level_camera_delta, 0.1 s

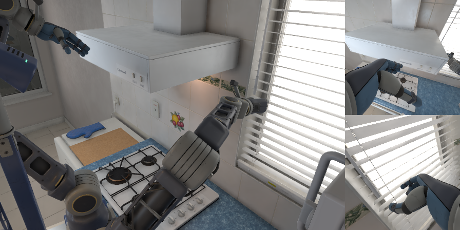R 331 397 875, 22 27 94, 97 -2 -22, 30, tips 12 10 104, 12 68 105, 5 36 62, -9 34 55. L -295 183 772, 71 65 -27, -21 -17 -96, 81, tips 13 10 103, 18 -89 104, 3 -89 105, -11 -90 102. Camera 1041, 0 47 88, 100 -1 0

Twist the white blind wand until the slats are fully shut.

R502499508507495500490t500512500i500488500m500500500r500500500 L500500500500500500500
